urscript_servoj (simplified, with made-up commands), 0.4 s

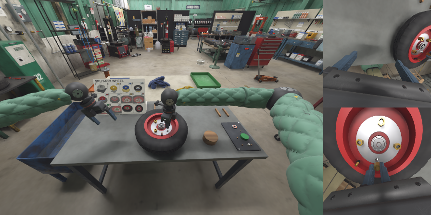R joints 83 40 -91 125 -99 88 -158, 593 -62 919, 0 0 -100, 89 -45 0, 16. L joints 74 72 -76 126 -83 76 48, 603 303 968, 0 -34 -94, -6 -94 34, 110. Torso joints 657. Base. Camera 148 -1 1427, 77 -4 -63, -5 -100 0
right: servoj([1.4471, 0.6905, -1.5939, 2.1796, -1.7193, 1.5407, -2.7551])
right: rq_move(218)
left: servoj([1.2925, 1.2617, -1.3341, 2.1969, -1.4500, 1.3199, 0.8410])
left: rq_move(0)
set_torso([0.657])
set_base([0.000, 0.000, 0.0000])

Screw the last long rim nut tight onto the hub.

right: servoj([1.4415, 0.6925, -1.5974, 2.1790, -1.7269, 1.5368, -2.7567])
right: rq_move(255)
